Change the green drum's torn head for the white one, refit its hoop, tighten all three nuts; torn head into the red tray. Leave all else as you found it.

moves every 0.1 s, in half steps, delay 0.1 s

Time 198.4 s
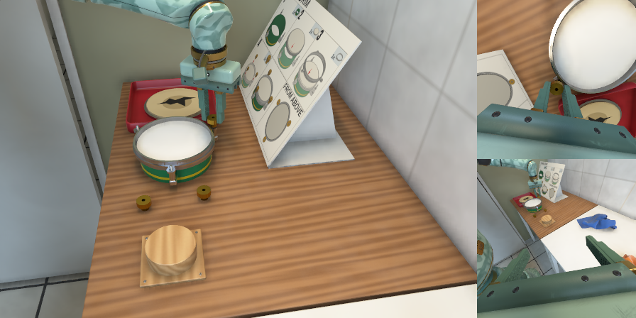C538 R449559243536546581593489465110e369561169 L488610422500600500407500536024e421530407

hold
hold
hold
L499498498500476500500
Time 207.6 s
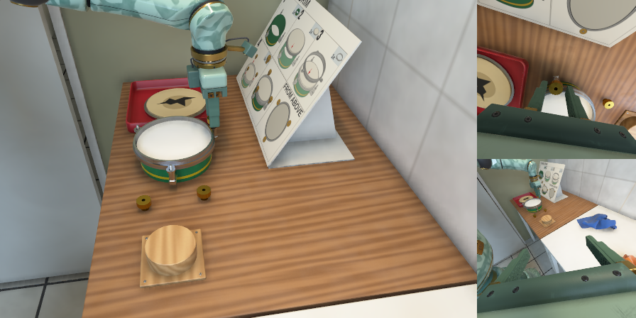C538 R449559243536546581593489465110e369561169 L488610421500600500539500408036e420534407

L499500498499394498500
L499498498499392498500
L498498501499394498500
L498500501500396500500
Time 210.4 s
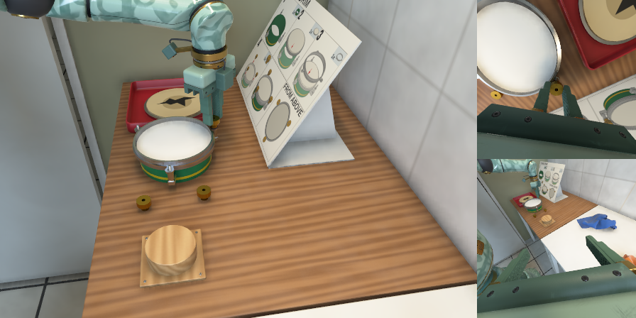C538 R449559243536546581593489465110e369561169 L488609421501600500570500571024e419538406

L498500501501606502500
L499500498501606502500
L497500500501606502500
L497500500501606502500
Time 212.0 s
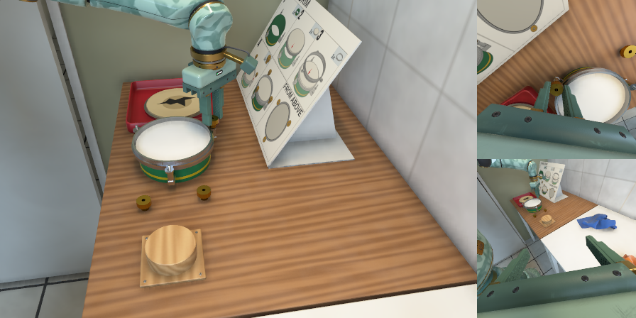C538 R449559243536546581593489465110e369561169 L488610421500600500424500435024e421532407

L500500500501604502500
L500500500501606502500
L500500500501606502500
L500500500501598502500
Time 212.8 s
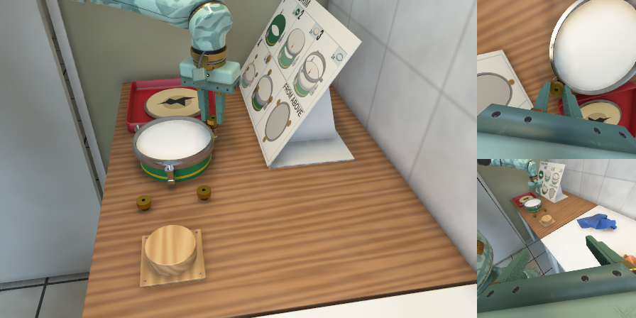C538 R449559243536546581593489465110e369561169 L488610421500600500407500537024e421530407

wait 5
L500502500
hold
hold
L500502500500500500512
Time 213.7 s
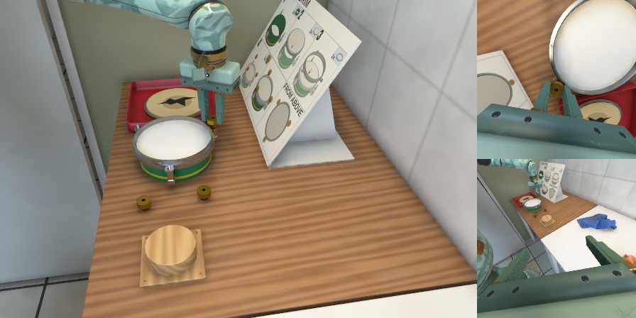C538 R449559243536546581593489465110e369561169 L488610421500600500407500537024e421530407

hold
hold
L500498500
L500498500500476500500
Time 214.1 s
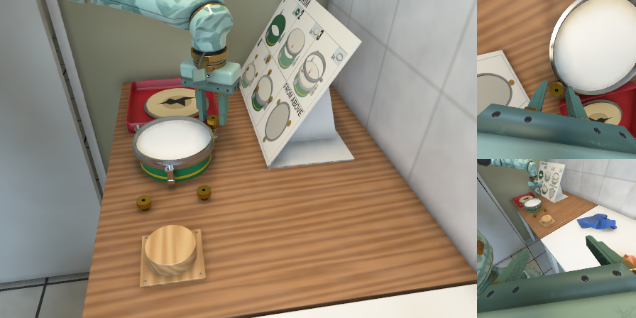C538 R449559243536546581593489465110e369561169 L488610421500600500407500537036e421530407

L500498500500432500500
L500500500499402498500
L499500498499396498500
L497500500499394498500
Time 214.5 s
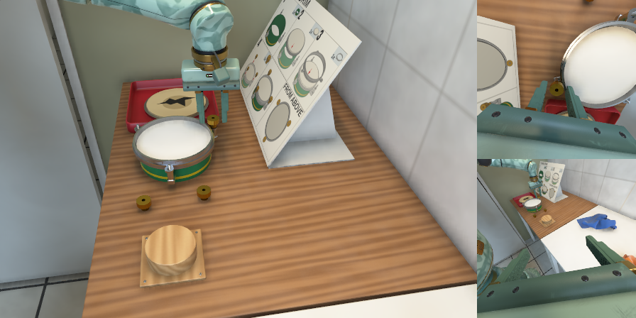C538 R449559243536546581593489465110e369561169 L488610421500600500403500475036e421531407

L500500500499394498500e496512498
L500498500499394498500
L500500500500392500500
L500498500502394499500
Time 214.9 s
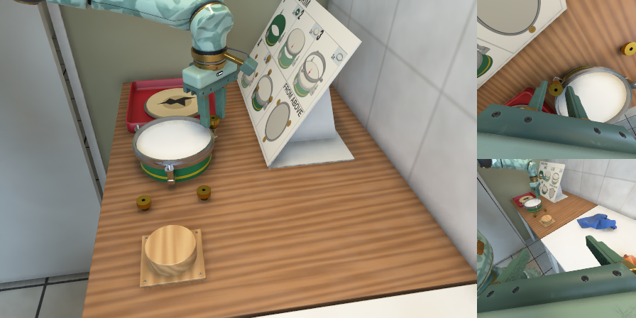C538 R449559243536546581593489465110e369561169 L488610421500600500452499412036e421533406

L498500501500396497500
L498500501499396498500
L500500500499394498500
L500498500500394500500
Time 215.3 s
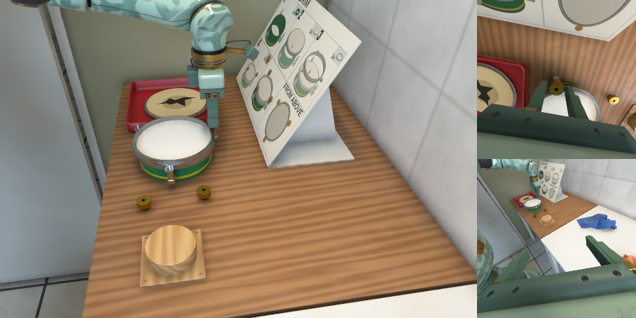C538 R449559243536546581593489465110e369561169 L488610421500600500530500404036e420534406

L497498500500394500500
L499500498500394497500
L500500500500394497500
L500498500500394500500
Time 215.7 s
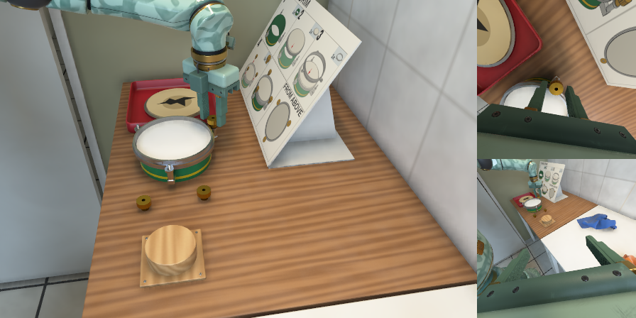C538 R449559243536546581593489465110e369561169 L488610422500600500589500455036e420535406

L500500500499392498500
L500500500499392498500
L497500500500396500500
L499498498500396500500
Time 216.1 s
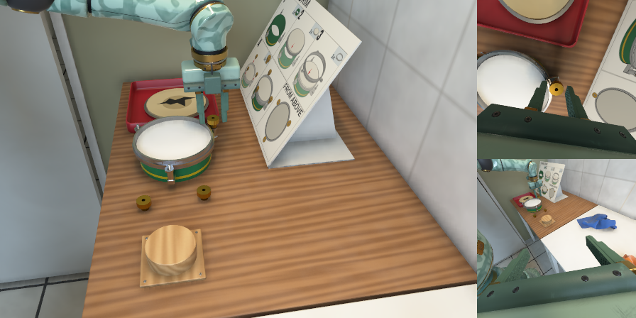C538 R449559243536546581593489465110e369561169 L488610422500600500594500533036e420536406

L500500500499394498500
L500500500499394498500
L500500500499394498500e498514494
L500498500500396500500
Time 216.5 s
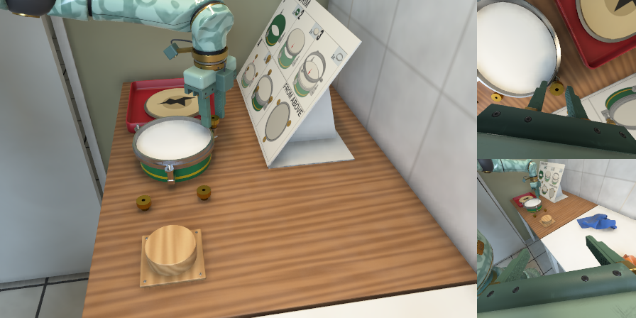C538 R449559243536546581593489465110e369561169 L488610422500600500541500591036e419538405

L497500500500394500500
L500500500502420499500
L499500498500462500500
hold
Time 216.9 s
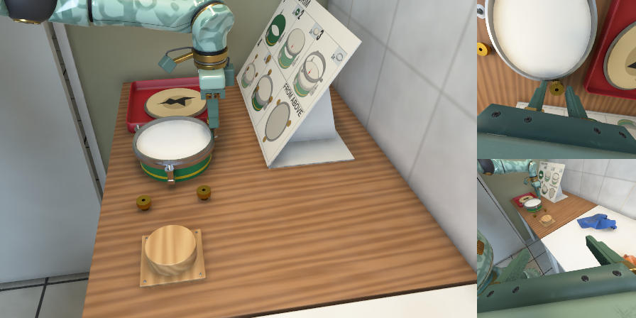C538 R449559243536546581593489465110e369561169 L488610422500600500485500599036e419540404

hold
L498498501500500500479
hold
hold
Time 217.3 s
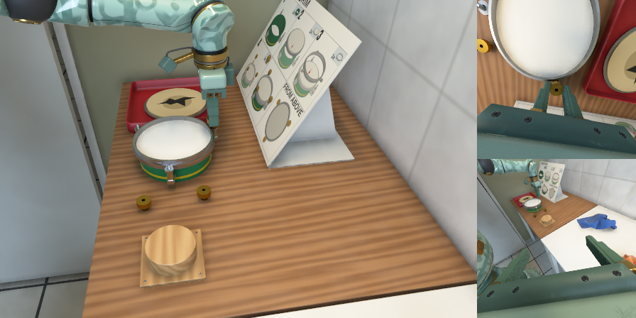C538 R449559243536546581593489465110e369561169 L488610422500600500484500599024e419540404

hold
L500498500500508500500
L500498500500546500500
L500498500500584500500
L500498500500602500500
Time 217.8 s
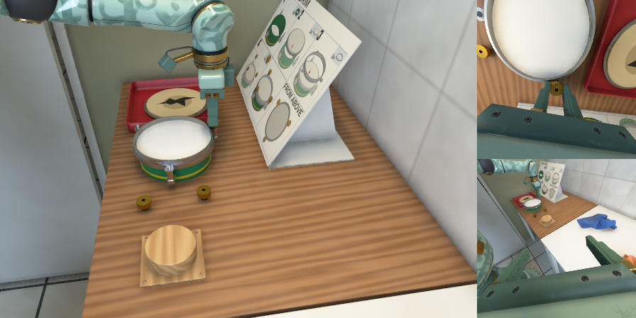C538 R449559243536546581593489465110e369561169 L488610422500600500509500600024e419539405

L500498500500604500500
L500498500501606502500
L500498500501606502500
L498498501501604502500
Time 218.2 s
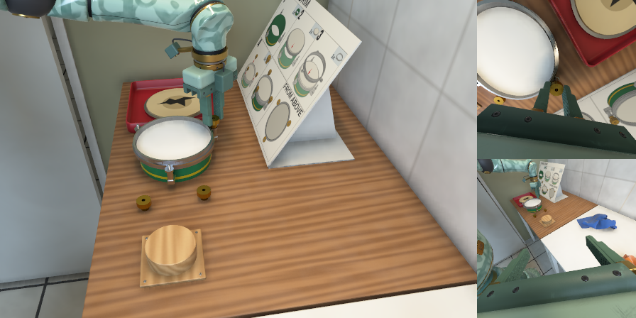C538 R449559243536546581593489465110e369561169 L488610422500600500578500563024e420537405

L498498501501606502500
L498498501501606502500
L500498500501606502500
L500498500501604502500
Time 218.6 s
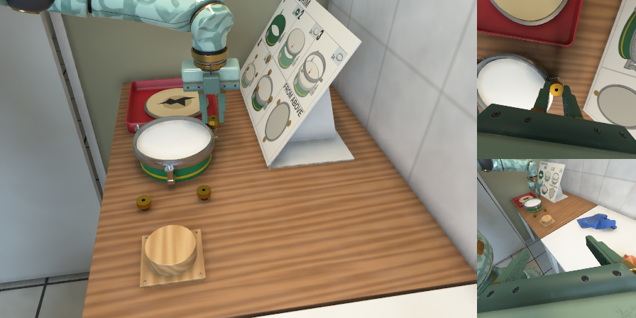C538 R449559243536546581593489465110e369561169 L488610422500600500599500488024e420535406

L498498501501604502500
L498498501501606502500
L498498501501606502500
L498498501501604502500
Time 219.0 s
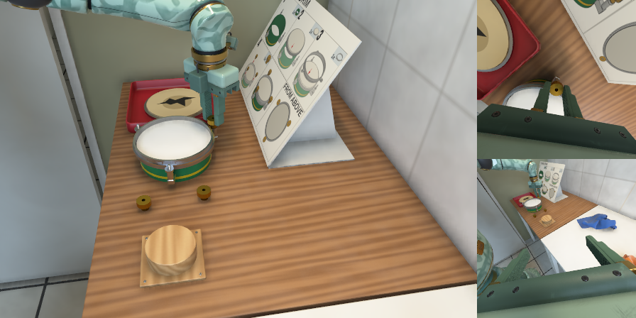C538 R449559243536546581593489465110e369561169 L488610422501600499560499420024e420534406

L498498501501604502500
L500498500504606502500
L500498500503606500500
L498500501501606502500
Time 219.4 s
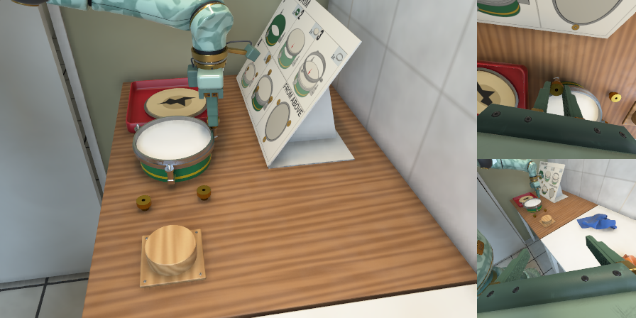C538 R449559243536546581593489465110e369561169 L488610422500600500484500401024e421533407

L498500501501606502500
L500498500501606502500
L500498500501604502500
L500498500501606502500
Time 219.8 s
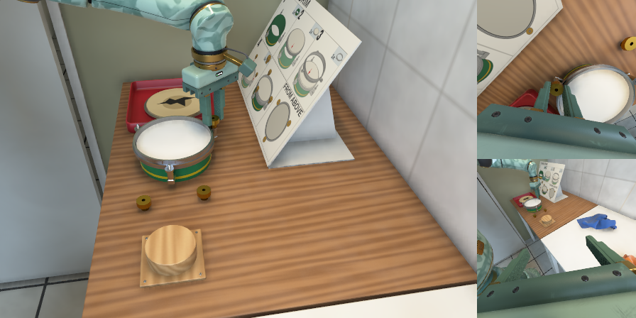C538 R449559243536546581593489465110e369561169 L488610422500600499418500443024e421532407

L500498500501606502500
L500498500501604502500
L498498501501598502500
L498498501501562502500
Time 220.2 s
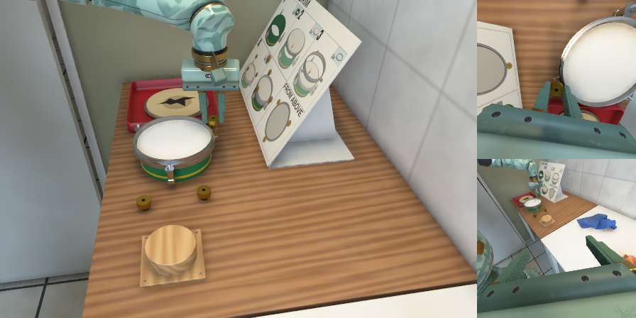C538 R449559243536546581593489465110e369561169 L488610422500600500402500519024e421531407

hold
hold
L500498500500500500500
hold
L499498498500500500512
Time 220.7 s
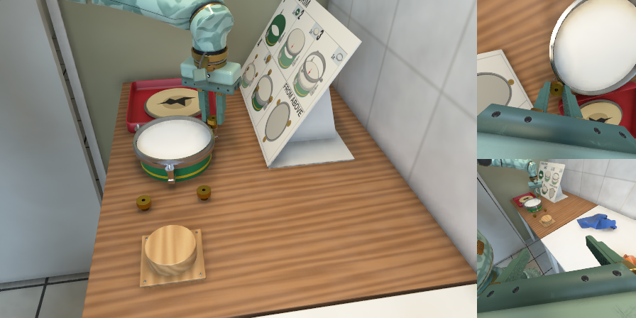C538 R449559243536546581593489465110e369561169 L488611422500600500407500537024e422530407

hold
hold
L500500500
L500498500
L500484500
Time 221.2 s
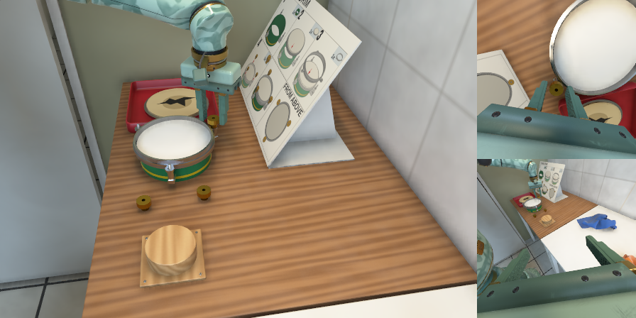C538 R449559243536546581593489465110e369561169 L488610422500600500407500537036e422530407

L497470497500494500500
L498470481500468500500
L496478467500440500500e485498513
L497490456499422498500
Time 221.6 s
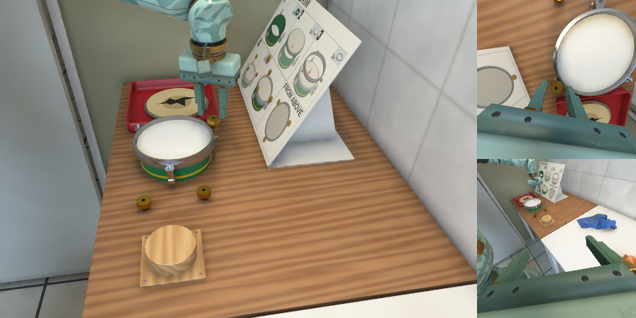C538 R449559243536546581593489465110e369561169 L488605418500600500401500513036e419528410

L495500450499414498500
L495504447499410498500
L495504447499408498500
L495504447499408498500
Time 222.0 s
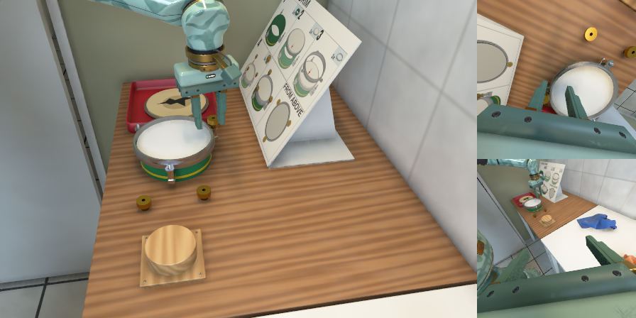C538 R449559243536546581593489465110e369561169 L487605407500600500415501448036e417530411

L495504447497410500500
L495504447497408500500
L495502447499408498500
L495502450500410500500
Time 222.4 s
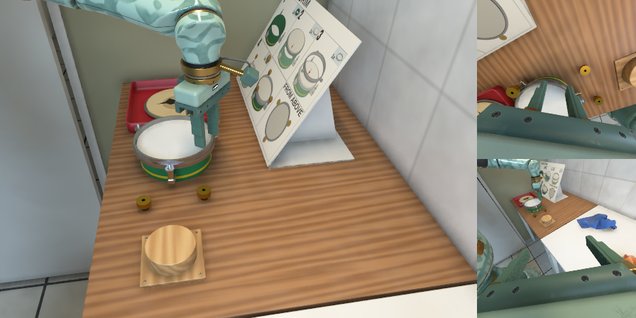C538 R449559243536546581593489465110e369561169 L486606395500600500467500406036e417533410

L495504447499408498500
L495504447499408498500
L495504450497410500500
L497502458497426500500
